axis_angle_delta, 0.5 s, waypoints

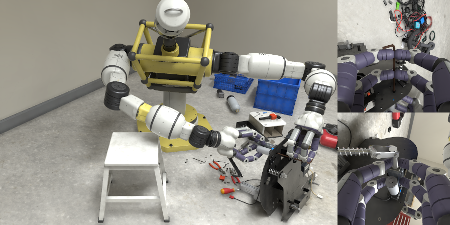R 600 532 347, -37 88 -29, -34 17 93, 12, tips 30 -15 234, 29 23 235, -29 28 234, -29 -31 234. L 742 702 385, 55 -21 -81, 63 -52 57, 0, tips 29 11 209, 29 -11 209, -29 -9 210, -29 12 210. Camera 1892 290 1221, -86 -15 -49, -18 98 2

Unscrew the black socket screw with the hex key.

right position: 0.1 -0.1 0.0; rotation: -0.96 -0.16 0.23 1.1; gripper: 0.0; thumb: 0.1 2.1 -0.9; index: -0.1 -4.6 -2.7; middle: -0.1 -3.2 -1.2; ring: -0.1 3.8 -1.6
left position: -0.4 0.0 -0.3; rotation: 0.56 0.82 0.14 34.7; thumb: 0.0 -1.4 -0.9; index: 0.0 2.3 -1.5; middle: 0.0 2.2 -1.6; ring: 0.0 -2.3 -1.5
